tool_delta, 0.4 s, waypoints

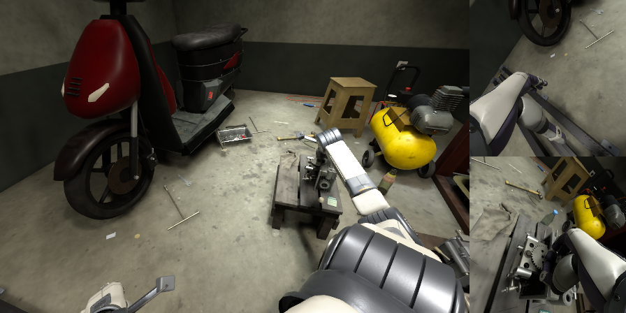R 376 539 691, 5 100 8, 52 -9 85, 0, tips 18 35 106, 19 53 107, 6 45 64, -10 42 57, -22 41 52. L -238 540 144, 0 100 0, 69 0 -72, 96, tips 15 12 123, 21 -106 124, 4 -106 125, -13 -107 122, -28 -104 102. Base. Camera 887, 0 59 81, 100 0 0

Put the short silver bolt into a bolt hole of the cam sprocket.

R499500502t500504498i500498499m500500500r500500500l500500500 L500500500 B500500500
